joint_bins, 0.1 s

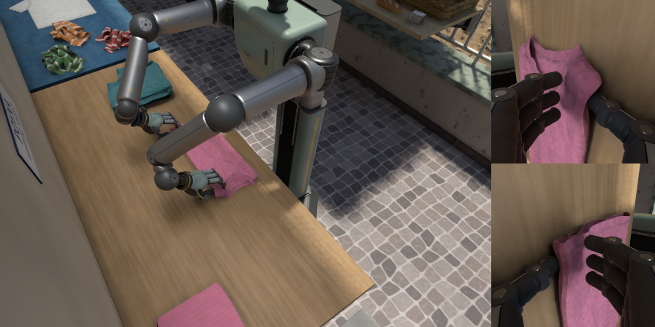R joints 96 9 -141 70 -73 59 -43, 435 -181 874, -69 1 -72, -72 1 69, 29, tips 0 -25 145, 23 21 146, 0 22 147, -23 21 147. L joints 96 7 -143 69 -73 61 -44, 438 177 874, -70 1 -72, 72 -1 -70, 29, tips 0 25 145, 23 -20 146, 0 -22 147, -23 -21 147. Torso joints 758. Base. Camera 754 855 1898, -35 -53 -77, -83 56 -1

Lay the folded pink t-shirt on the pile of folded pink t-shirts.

129 129 130 129 129 125 130 53 128 128 128 128 128 128 128 128 128 128 128 128 129 130 131 130 129 124 130 53 128 128 128 128 128 128 128 129 128 128 128 128 128 128 128 128
